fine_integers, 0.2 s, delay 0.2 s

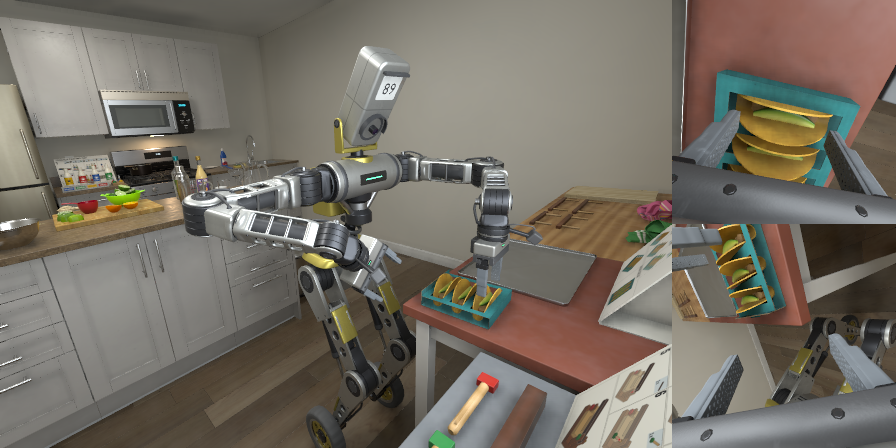R 334 -207 118, 2 74 -67, -2 -67 -74, 90. L 483 8 74, 0 0 -100, 10 -99 0, 88. Base. Camera 785 -723 468, -74 61 -29, 65 76 -6
33431,-20657,11772,-23047,314,-165,9006,48283,755,7376,-31362,-1581,-62,8831,0,0,0

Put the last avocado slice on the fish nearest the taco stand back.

33430,-20652,11774,-23048,314,-165,9006,47588,5136,12898,-31361,-1587,-49,8831,0,2,3
